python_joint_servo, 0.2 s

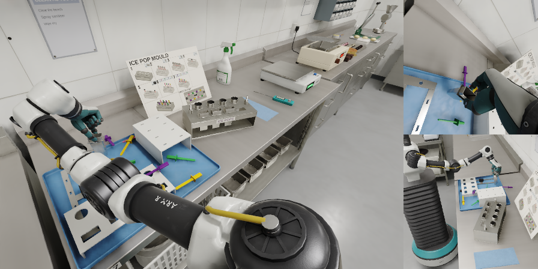R joints 66 1 44 -28 -91 28, 657 -328 1020, -26 -12 -96, 77 -63 -12, 9, tips 16 30 124, 15 64 125, 6 43 65, -10 41 57, -21 40 52. Torso joints 357. Base. Head -57 38. Camera 55 -76 1470, 41 -66 -63, -84 -54 3
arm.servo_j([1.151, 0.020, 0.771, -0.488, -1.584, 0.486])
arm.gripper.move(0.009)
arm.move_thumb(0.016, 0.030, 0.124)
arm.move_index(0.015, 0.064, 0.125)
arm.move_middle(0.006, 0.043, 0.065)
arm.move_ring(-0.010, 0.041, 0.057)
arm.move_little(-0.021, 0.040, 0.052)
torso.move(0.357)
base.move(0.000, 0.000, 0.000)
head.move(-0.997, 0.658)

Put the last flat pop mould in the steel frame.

arm.servo_j([1.164, 0.019, 0.767, -0.489, -1.594, 0.481])
arm.gripper.move(0.000)
arm.move_thumb(0.016, 0.039, 0.121)
arm.move_index(0.017, 0.054, 0.122)
arm.move_middle(0.006, 0.044, 0.063)
